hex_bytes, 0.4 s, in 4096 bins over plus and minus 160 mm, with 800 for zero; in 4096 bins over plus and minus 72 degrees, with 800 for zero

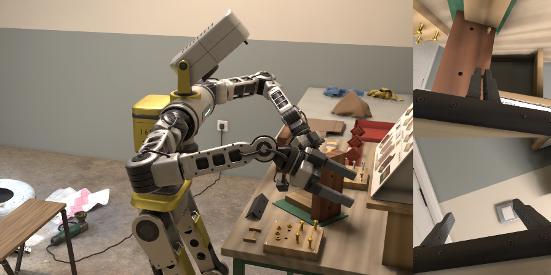R 318 490 1044, 90 37 -24, 30 -11 95, 110. L 397 679 1627, 45 64 -62, 81 0 59, 6. Base. Camera 1667, 0 33 94, 100 0 0

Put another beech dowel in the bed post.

8008008008008008000007D880481D800800800FFE800800800
